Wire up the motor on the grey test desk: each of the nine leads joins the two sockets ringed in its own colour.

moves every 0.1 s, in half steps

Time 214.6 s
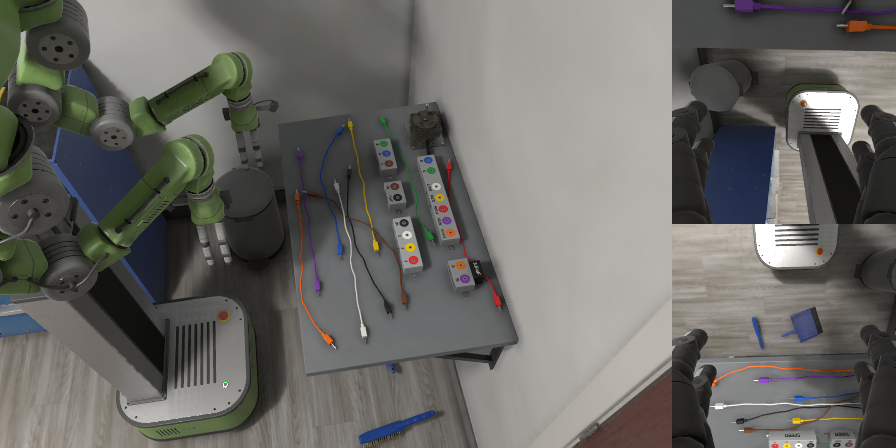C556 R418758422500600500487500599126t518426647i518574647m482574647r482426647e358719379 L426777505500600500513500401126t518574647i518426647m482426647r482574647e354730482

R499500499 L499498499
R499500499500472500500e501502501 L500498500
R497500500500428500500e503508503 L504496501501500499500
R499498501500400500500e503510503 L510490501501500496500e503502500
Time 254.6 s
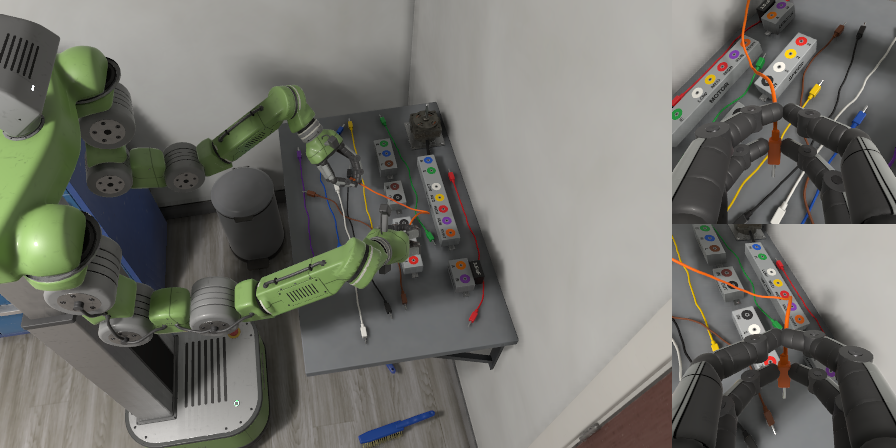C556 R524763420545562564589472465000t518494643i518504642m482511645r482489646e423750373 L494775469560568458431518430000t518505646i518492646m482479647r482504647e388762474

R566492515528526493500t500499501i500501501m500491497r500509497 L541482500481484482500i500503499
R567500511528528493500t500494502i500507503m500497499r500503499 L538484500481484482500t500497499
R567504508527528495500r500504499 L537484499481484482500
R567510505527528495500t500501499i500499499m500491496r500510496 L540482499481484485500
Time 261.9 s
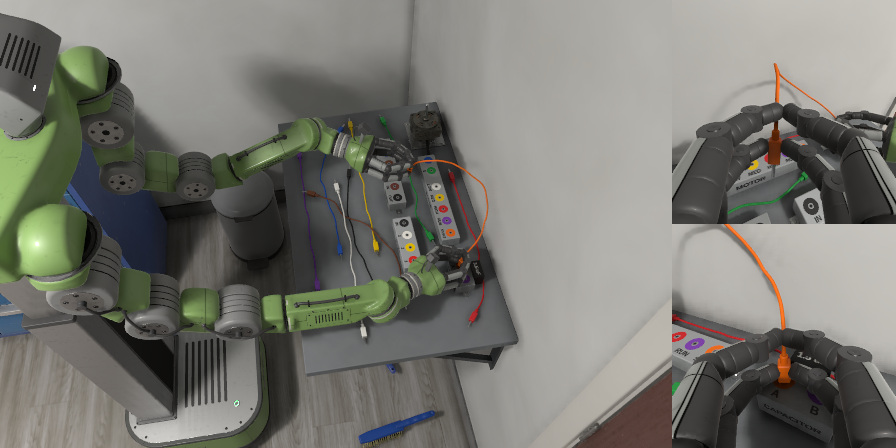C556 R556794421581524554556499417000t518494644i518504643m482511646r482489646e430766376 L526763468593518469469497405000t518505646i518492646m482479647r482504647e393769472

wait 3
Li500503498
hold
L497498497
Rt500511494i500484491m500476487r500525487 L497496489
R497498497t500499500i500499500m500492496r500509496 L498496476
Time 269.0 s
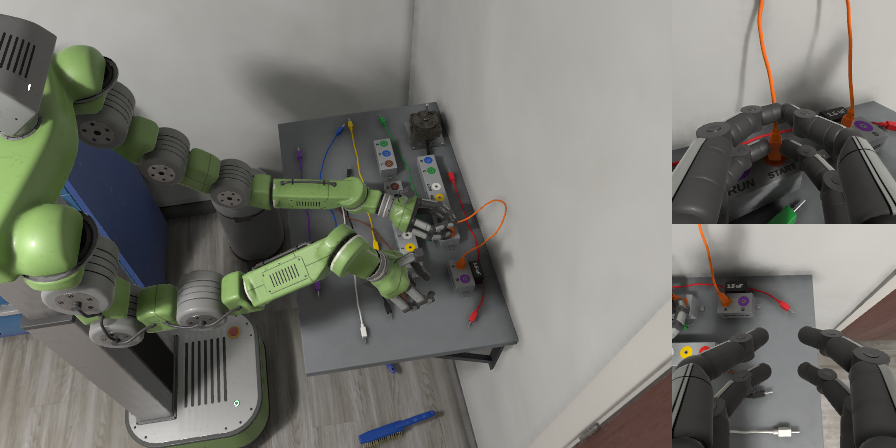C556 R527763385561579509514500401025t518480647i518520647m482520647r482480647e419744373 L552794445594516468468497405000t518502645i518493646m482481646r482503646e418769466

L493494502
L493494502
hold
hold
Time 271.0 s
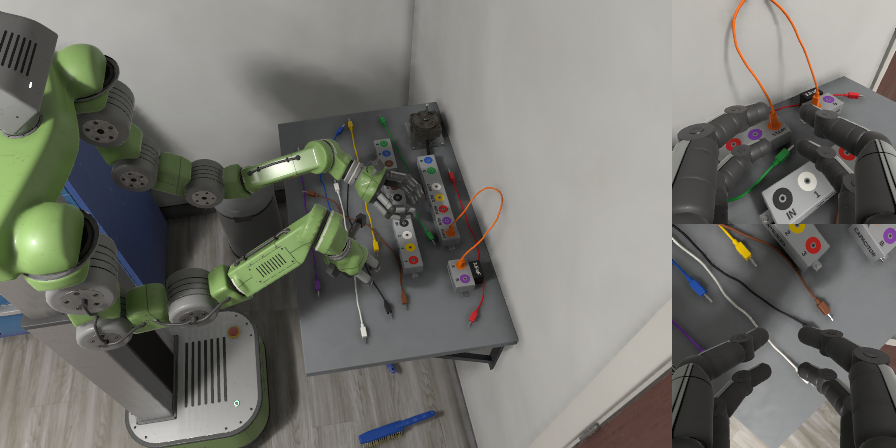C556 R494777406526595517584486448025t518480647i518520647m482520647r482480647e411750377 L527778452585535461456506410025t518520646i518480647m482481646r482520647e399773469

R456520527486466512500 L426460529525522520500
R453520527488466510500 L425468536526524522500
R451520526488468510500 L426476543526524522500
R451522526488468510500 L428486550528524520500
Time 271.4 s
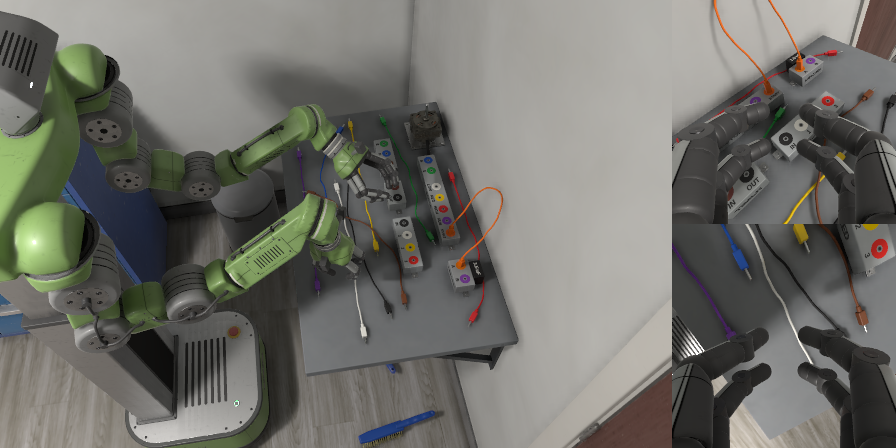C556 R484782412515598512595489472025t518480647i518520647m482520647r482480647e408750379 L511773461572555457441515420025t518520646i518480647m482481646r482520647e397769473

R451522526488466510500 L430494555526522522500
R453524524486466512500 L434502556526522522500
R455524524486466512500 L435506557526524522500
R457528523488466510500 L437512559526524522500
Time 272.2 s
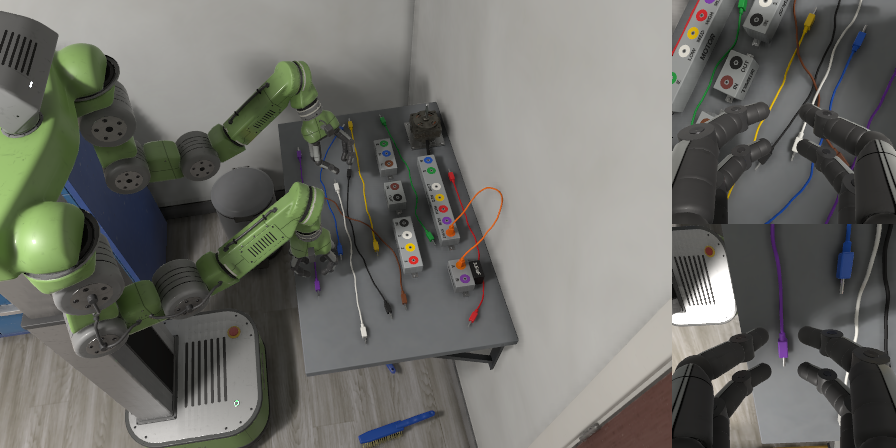C556 R468795420500600500599500511025t518480647i518520647m482520647r482480647e403752383 L483778488537587468415518450025t518520646i518480647m482481646r482520647e396760480

R496508499500500500500 L438516560526524522500
L438518560526524522500
R499498499 L438520560526524522500
L438520560525522523500
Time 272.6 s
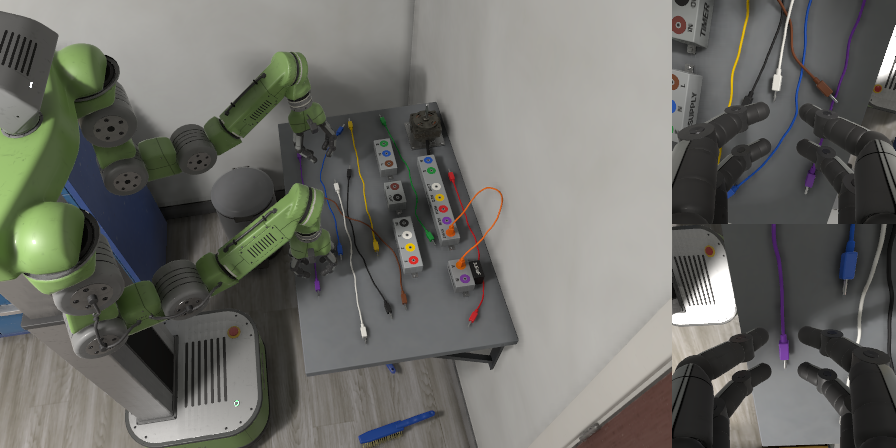C556 R468795420500600500599500511025t518480647i518520647m482520647r482480647e403753383 L469783502519596481406512468025t518520646i518480647m482481646r482520647e395755482

L438524560526522522500
L438530560526522522500
L442534556525522520500
L456542541517516516500
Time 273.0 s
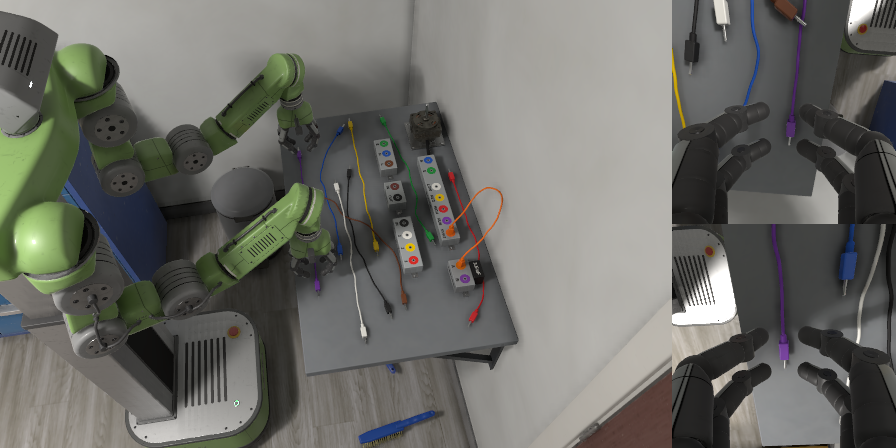C556 R468795420500600500599500511025t518480647i518520647m482520647r482480647e403753383 L456790515502600497401502483025t518520646i518480647m482481646r482520647e392755482

L472544523509510508500
L488528510
L496510502
hold
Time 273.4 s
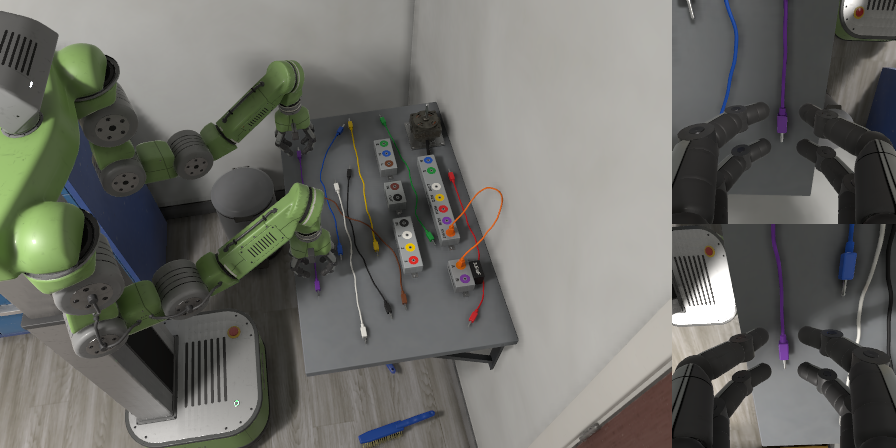C556 R468795420500600500599500511025t518480647i518520647m482520647r482480647e403753383 L454795518500600500401500486025t518520646i518480647m482481646r482520647e391760482

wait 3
L500498497
R498500496
L500498497
hold
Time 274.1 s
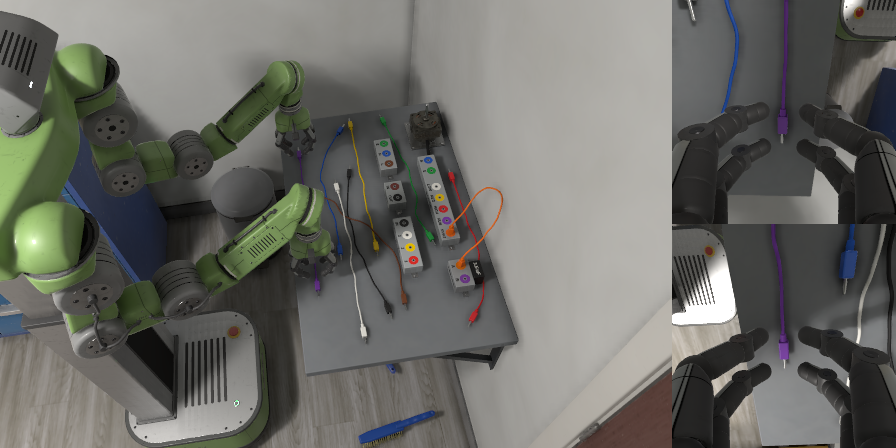C556 R468796420500600500599500511025t518480647i518520647m482520647r482480647e403753383 L454795518500600500401500486025t518520646i518480647m482481646r482520647e391760482

hold
hold
R497526497500498500500 L498526496501502501500
R497552497501496501500e499518499 L498552496501504501500e494530495
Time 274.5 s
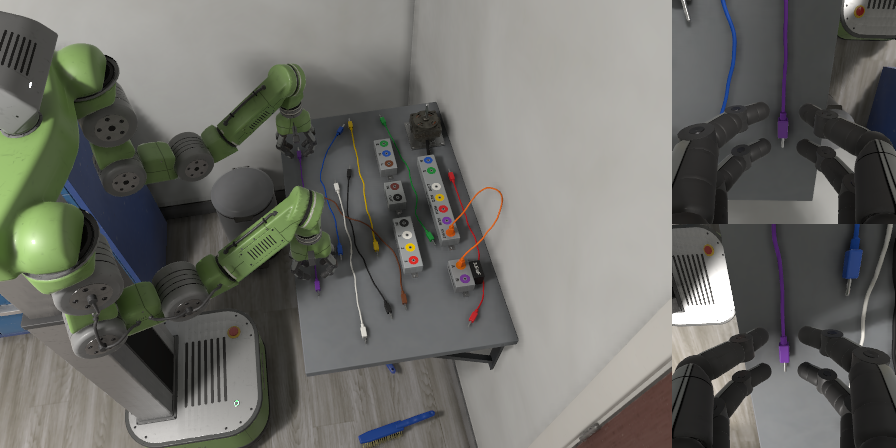C556 R468800419500600500599500512025t518480647i518520647m482520647r482480647e403754383 L454799517499600500401499487025t518520646i518480647m482481646r482520647e391762482

R497554497 L499554499e491524495
R497540497e497512497 L499540499501502499500e491516495
R497528497 L497530497501502499500e493510496
R499518499 L499520499
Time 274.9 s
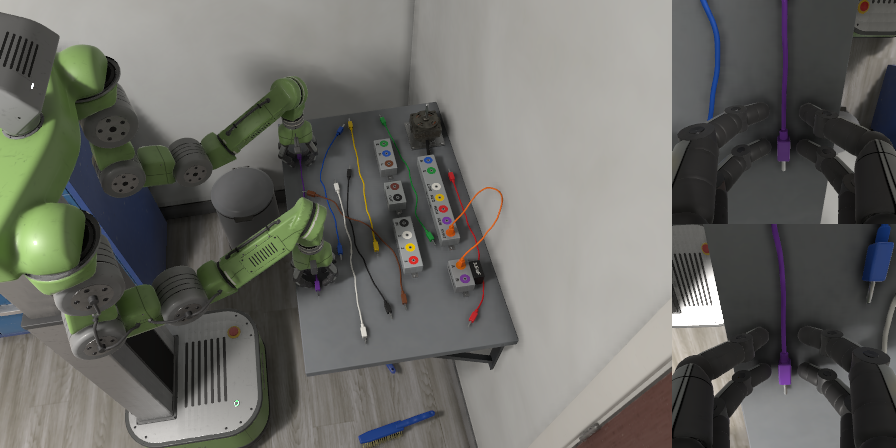C556 R468808419500600500599500512025t518480647i518520647m482520647r482480647e402757382 L454808517500600500401500489024t518520646i518480646m482481646r482520647e389766481

R499510499
hold
R499508499 L499508499
hold
R499506499t500503500i500498500m500498500r500502500 Lt500498500i500502500m500502500r500498500
R499504499t500504499i500495499m500495499r500505499 L499504499t500496499i500506499m500505499r500494499
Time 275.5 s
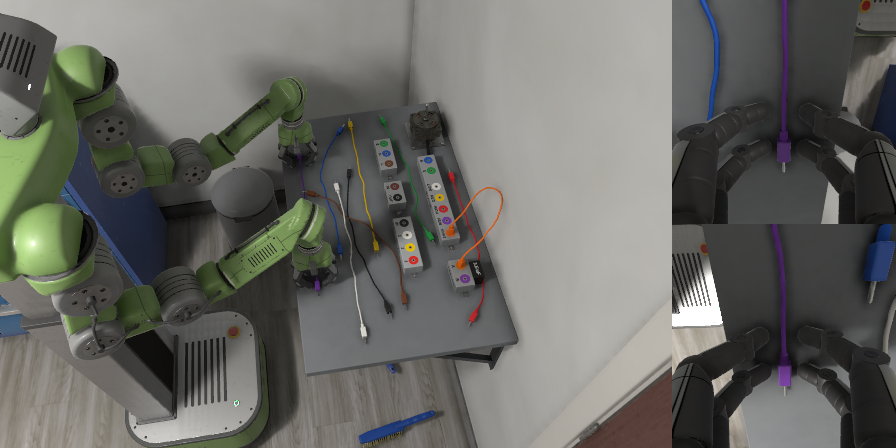C556 R468808419500600500599500512023t518481647i518519646m482520646r482480646e402758382 L454808517500600501401500489024t518519646i518480646m482481646r482520646e389766481

R499502499t500511496i500484495m500484495r500515495 L499502499t500489496i500516494m500516494r500484494
Rt500518492i500473488m500474488r500526488 Lt500481492i500527488m500526488r500473488
R497498500t500521490i500471484m500471484r500529484 L496498499t500480491i500529485m500528485r500471485
R497490500t500515493i500479489m500473486r500527486 L496490499t500486494i500520490m500527486
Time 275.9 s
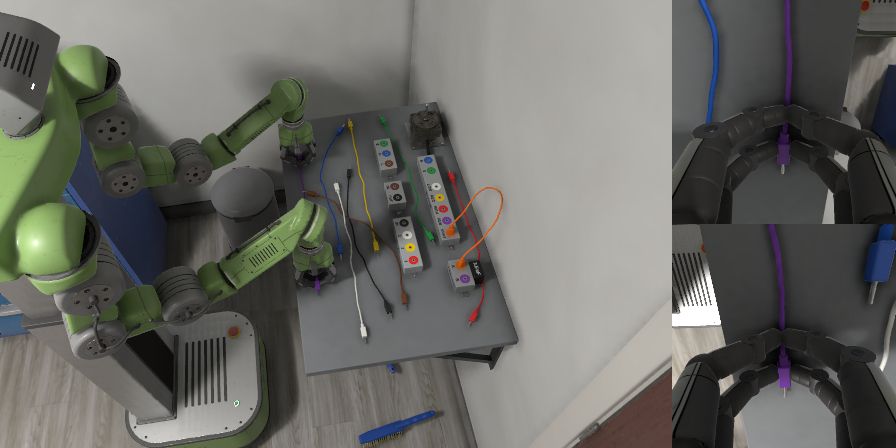C556 R468808419500600500599500512000t518492642i518505642m482511643r482489643e401758382 L454808517500600500401500489000t518507642i518496641m482489643r482511644e389766481

R497482500r500527486 L496482496t500487494m500527486r500472486
R496474502t500514493m500473486 L498474493t500486493i500519489r500472485
R497468503t500514493i500480488m500472485r500528485 L501468493t500485493i500520489m500528485r500471485
R499466504i500479488r500529485e510500507 L500466494e503466500
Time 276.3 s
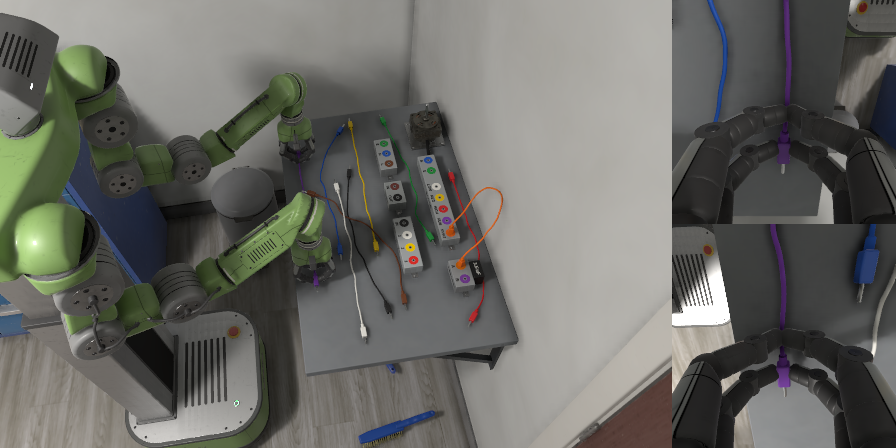C556 R468802420500600500599500512000t518494643i518504642m482510644r482488644e402755383 L454802516500600501401500488000t518507643i518496642m482489644r482511644e389763481

R499468504 L500468494t500485492m500529484r500471484e503468500
R497480500t500515492i500478487e504496504 L498480496t500484491i500521487r500470483e501480499
Rm500471484r500530484 L497492497m500530484
R499500499 L497498497
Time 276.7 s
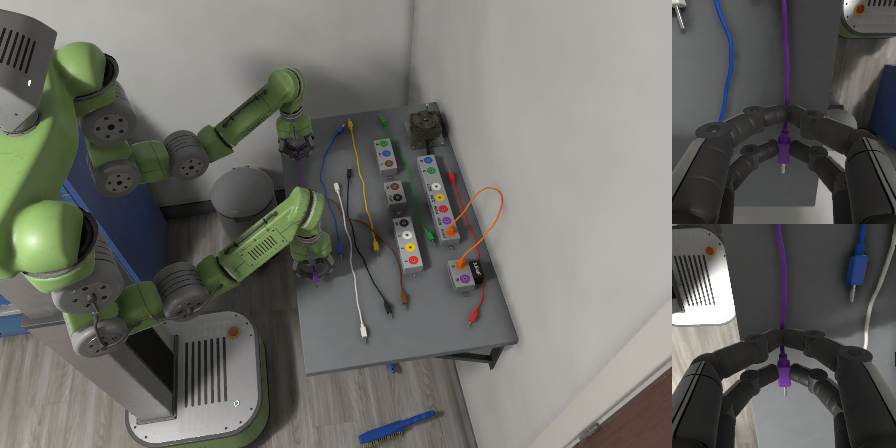C556 R468799421500600500599500512000t518494643i518504643m482511645r482488645e403755383 L454799516500600501401500489000t518507644i518496642m482490645r482512645e389758480

Li500522487
Lm500530483
R499496499 L499496499
R499486499504506498500 L499484499496494499500r500469483
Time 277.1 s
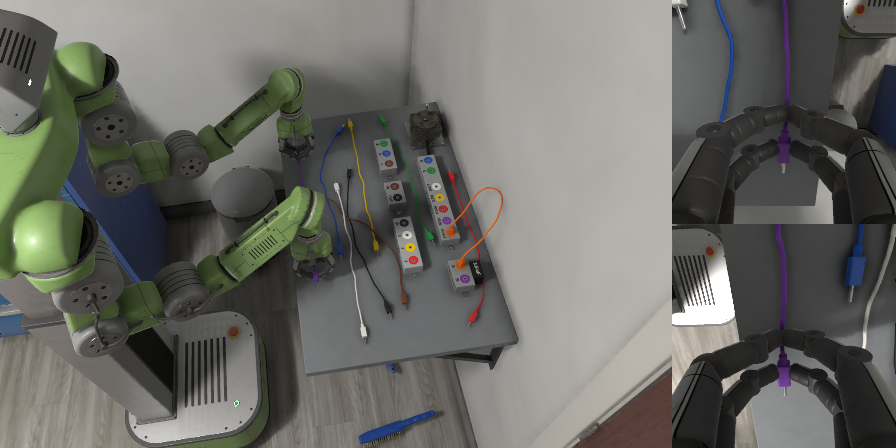C556 R468799421500600501599500512000t518494643i518504643m482510645r482488645e403755384 L454799516500600500401500488000t518507644i518496642m482490645r482512645e389758480

R498472496511512497500 L500470500490486496500
R501456496517520497500 L501454501486478492500
R503442497521526495500 L501442501481472488500
R506438497521530495500e497496486 L506436500478470488500e497472509
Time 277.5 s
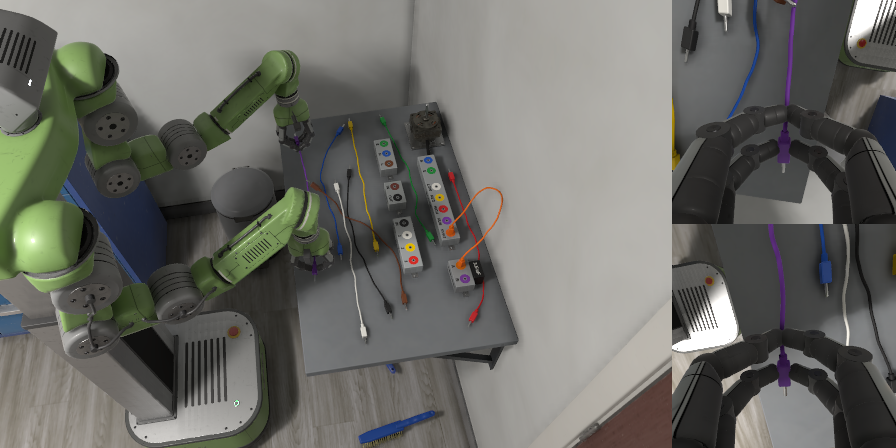C556 R469788421504599514600496495000t518494643i518504643m482510645r482488645e401752381 L455788516508599489405504470000t518507644i518497642m482490645r482512645e389751483

R507438501523530496500e504508493 L510438498478468491500e505466518
R513440507524528495500e510508495 L514440497478468491500e508466518
R517442508524528495500e507500496 L518440495478470488500e506474517
R516444509523530496500e505498494 L521444492478470488500e506484517
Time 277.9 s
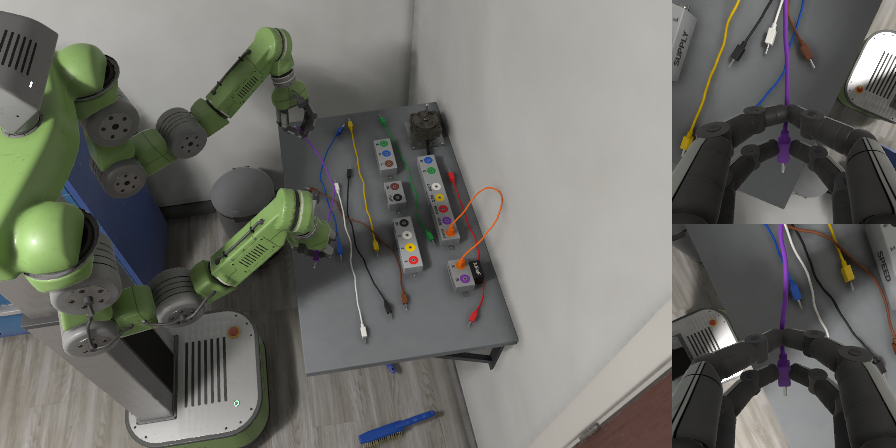C556 R472776423512595529596496473000t518494643i518504643m482510645r482488645e402753379 L460775515520595476415505448000t518507644i518497642m482490645r482512645e390745486

R517444511522530494500e508498497 L522444491480470489500e505484513
R520448514522530494500e511502500 L524446489480470489500e507492513
R522450515521528495500 L524450489480470489500
R517458514518522495500 L522460491484476491500
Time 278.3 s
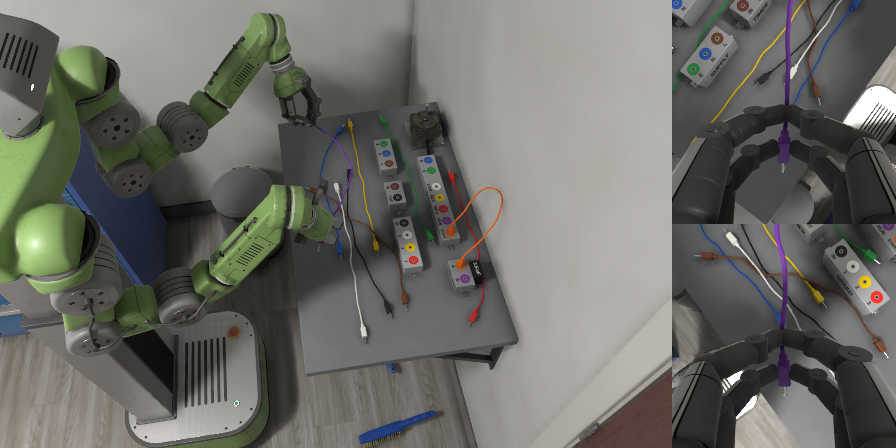C556 R477764427523589540588498452000t518494643i518504643m482510645r482488645e404753379 L465764513533589468429501430000t518507644i518497642m482490645r482512645e391742489

R513472510514516497500 L517470491487482493500
R506486503 L508484494493490496500
R500494500503502500500
R499500499501502499500
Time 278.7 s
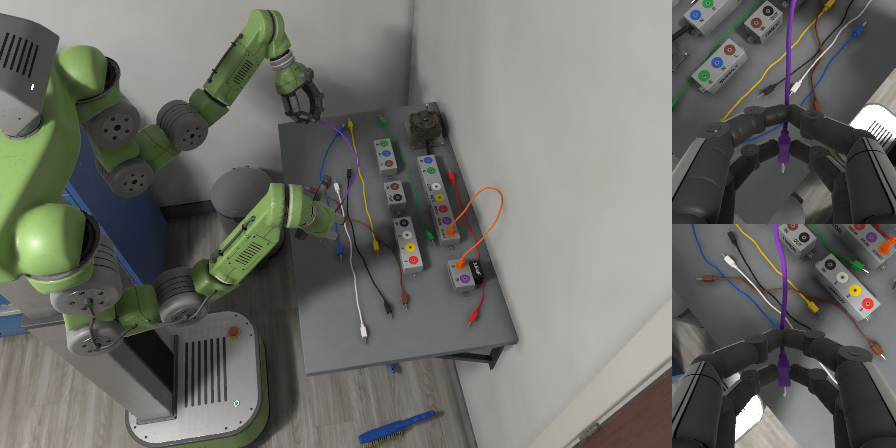C556 R479761428526587543585500447000t518494643i518504643m482510645r482488645e404752379 L468762512537587466433500426000t518507644i518497642m482490645r482512645e391741489

hold
hold
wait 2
R497498497 B502501500
B504502500
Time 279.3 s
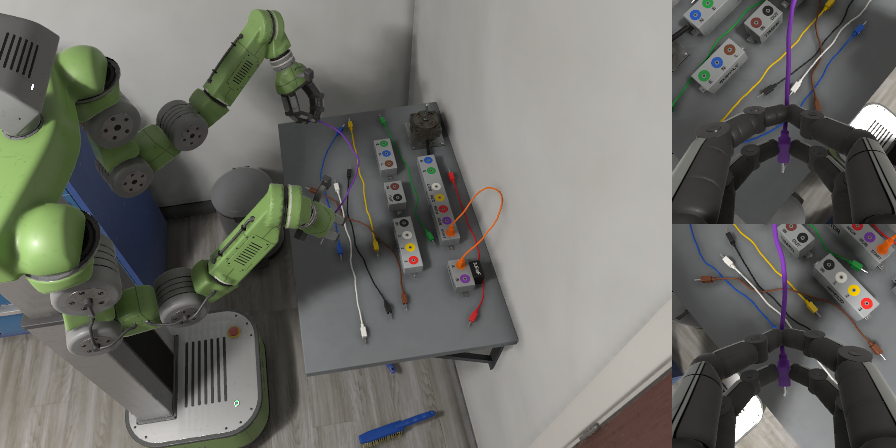C556 R479762428527586542585500447000t518494643i518504643m482510645r482488645e404753379 L468762512537587466433500426000t518507644i518497642m482490645r482512645e391741489

B505502500
B506503500
B507503500
B508504500
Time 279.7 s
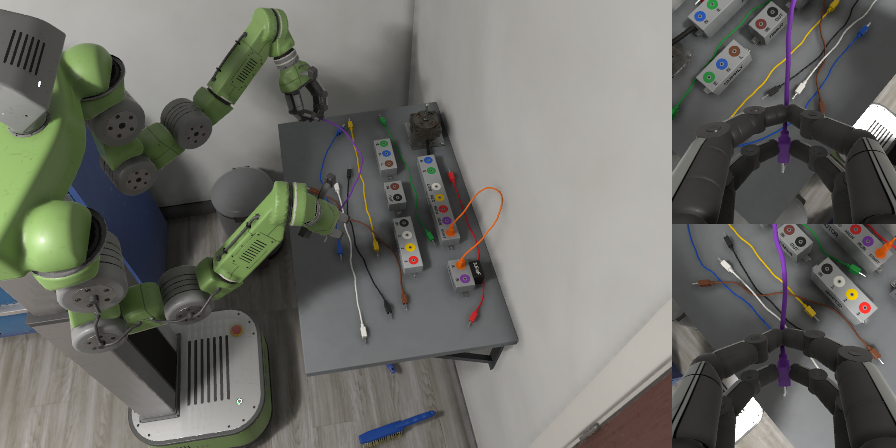C556 R482762429527586542585500447000t518494643i518504643m482510645r482488645e406753381 L470762514537587466433500426000t518507644i518497642m482490645r482512645e393741491

B509504500
B509504500
B509504500
B509504500
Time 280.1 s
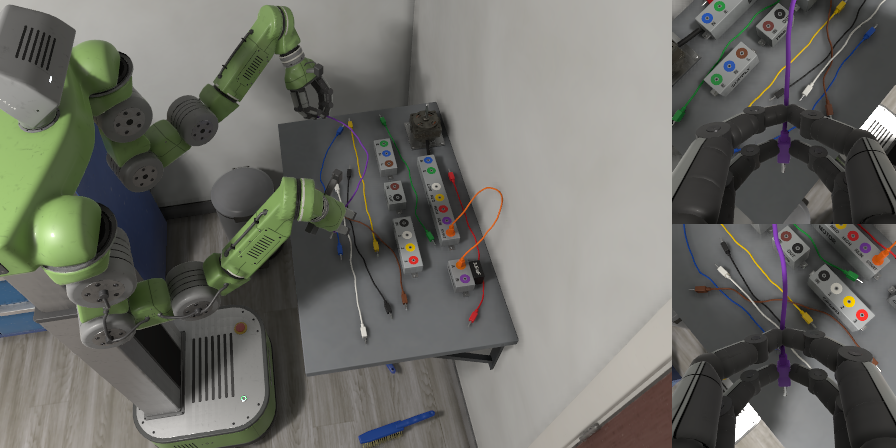C556 R485762432527586542585500447000t518494643i518504643m482510645r482488645e410753383 L474762516537587466433500426000t518507644i518497642m482490645r482512645e397741493

B509504500
B509504500
B508504500
B507503500
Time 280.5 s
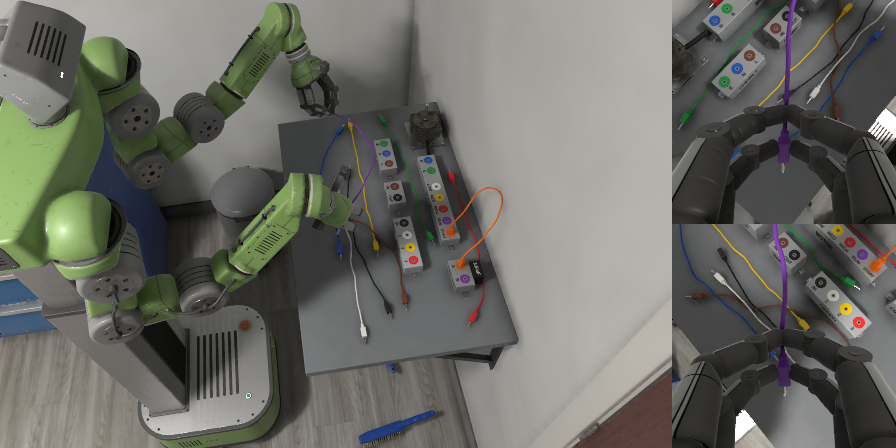C556 R489762434527586542585500447000t518494643i518504643m482510645r482488645e414753385 L477762518537587466433500426000t518507644i518497642m482490645r482512645e400741495

B506503500
B505502500
B504501500
hold
